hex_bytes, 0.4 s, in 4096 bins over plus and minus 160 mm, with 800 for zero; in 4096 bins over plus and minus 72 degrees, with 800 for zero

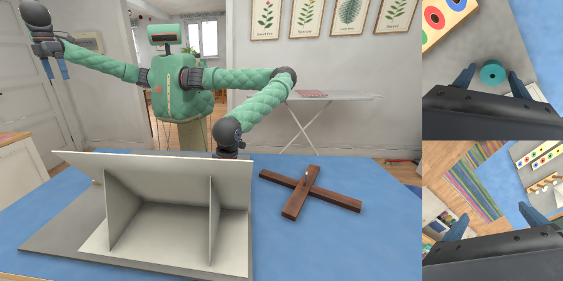R -618 54 804, 0 100 0, 87 0 -49, 110. L 38 421 526, 0 100 0, 58 -1 -81, 73. Base. Camera 449, -2 41 91, 100 4 0

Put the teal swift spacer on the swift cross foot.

8008008008008008000007FC7F98087FD802800E8A800800800
